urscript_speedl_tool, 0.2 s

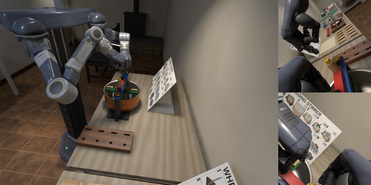R -88 382 751, 2 100 5, 99 -3 11, 0, tips 21 45 80, 17 49 125, 6 44 74, -10 40 66, -22 39 60. L -80 432 840, 3 97 -24, -12 24 96, 0, tips 21 -44 80, 17 -48 124, 7 -43 74, -10 -40 66, -22 -39 60. Base. Camera 696, 4 57 82, 100 -7 0

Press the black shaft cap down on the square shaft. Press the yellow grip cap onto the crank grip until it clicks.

speedl(in_tool([-0.004, 0.001, 0.008, -0.15, -0.04, -0.54]), a=5) # right
rq_move(255) # right
set_thumb([0.000, 0.000, 0.000]) # right
set_index([0.001, -0.010, 0.000]) # right
set_middle([0.000, 0.000, 0.000]) # right
set_ring([0.000, 0.000, 0.000]) # right
set_little([0.000, 0.000, 0.000]) # right
speedl(in_tool([-0.002, 0.006, 0.038, 0.00, 0.07, 0.23]), a=5) # left
rq_move(255) # left
set_thumb([0.000, 0.000, 0.000]) # left
set_index([0.000, 0.000, 0.000]) # left
set_middle([0.000, 0.000, 0.000]) # left
set_ring([0.000, 0.000, 0.000]) # left
set_little([0.000, 0.000, 0.000]) # left
set_base([0.000, 0.000, 0.00])
